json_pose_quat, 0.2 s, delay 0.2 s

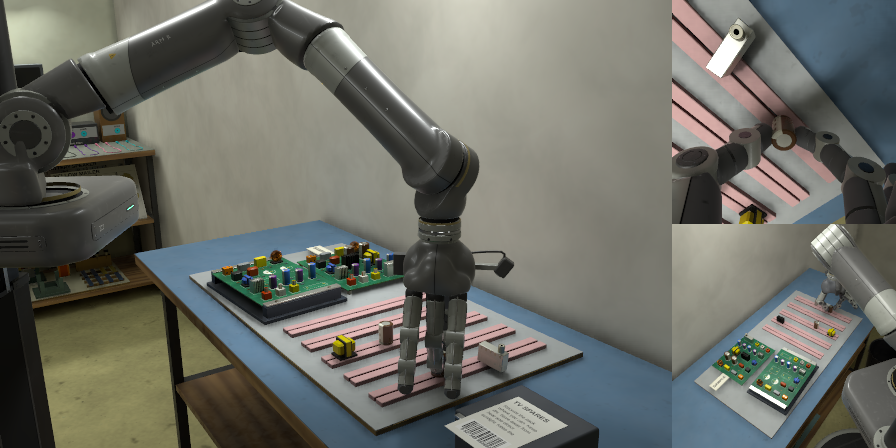R 666 -80 851, -1 -4 -100, -20 -98 4, 17, tips 0 -22 175, 30 115 164, 0 19 178, -30 116 164. Base. Camera 580 -985 1301, -6 96 -27, 100 5 -3
{"arm": {"position": [0.666, -0.080, 0.851], "rotation": [0.018, 0.995, -0.098, -0.002], "gripper": 0.017, "thumb": [0.000, -0.022, 0.175], "index": [0.030, 0.115, 0.164], "middle": [0.000, 0.019, 0.178], "ring": [-0.030, 0.116, 0.164]}, "base": [0.000, 0.000, 0.000]}

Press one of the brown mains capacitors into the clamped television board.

{"arm": {"position": [0.661, -0.074, 0.887], "rotation": [0.018, 0.998, -0.055, -0.002], "gripper": 0.002, "thumb": [0.000, 0.001, 0.165], "index": [0.030, 0.103, 0.173], "middle": [0.000, -0.017, 0.159], "ring": [-0.030, 0.103, 0.173]}}
